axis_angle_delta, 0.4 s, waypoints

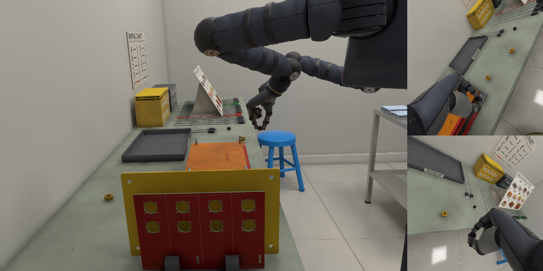R 532 -295 139, 0 0 -100, 100 -2 0, 4, tips 16 33 124, 16 59 125, 7 45 63, -10 43 56, -22 41 51. L 411 0 139, 0 0 -100, -100 -9 0, 4, tips 16 -34 124, 16 -60 125, 7 -45 63, -10 -43 56, -22 -41 51. Base. Camera -119 987 448, 59 -75 -29, -79 -61 -5

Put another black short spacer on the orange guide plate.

right position: 0.0 0.1 0.0; rotation: -0.09 0.08 0.99 0.3; gripper: 0.0; thumb: 0.1 1.6 -0.6; index: 0.2 -1.5 -0.6; middle: 0.0 -0.1 0.0; ring: 0.0 -0.1 0.0; little: 0.0 0.0 0.0
left position: 0.0 0.0 0.0; gripper: 0.0; thumb: 0.1 -1.8 -0.6; index: 0.3 1.8 -0.7; middle: 0.0 0.1 0.0; ring: 0.0 0.0 0.0; little: 0.1 0.0 0.0
base: 0.0 0.0 12.7
